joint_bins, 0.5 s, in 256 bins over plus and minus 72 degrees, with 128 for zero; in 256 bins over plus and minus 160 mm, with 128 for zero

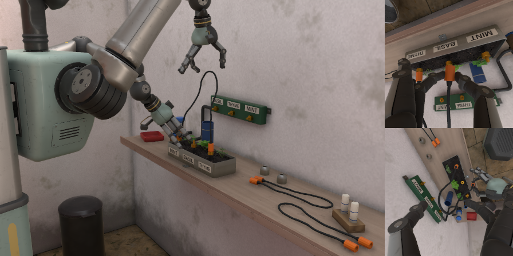R joints 146 15 -131 78 -74 46 -1, 612 -163 1218, 22 -1 -98, -80 57 -18, 75, tips 0 -53 145, 23 103 129, 0 40 142, -23 98 133. L joints 104 17 -103 112 -62 -30 53, 577 -53 961, 60 -27 -76, 57 80 17, 12, tips 0 18 144, 23 -83 144, 0 -12 146, -23 -77 145. Torso joints 686. Base. Camera -482 -989 1349, 75 61 -25, 64 -77 1

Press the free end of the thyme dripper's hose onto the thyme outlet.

128 153 123 136 123 122 149 81 128 138 117 128 128 128 128 115 123 128 128 128 139 129 125 122 136 141 70 1 128 128 128 128 128 128 128 128 128 128 128 128 127 128 128 128
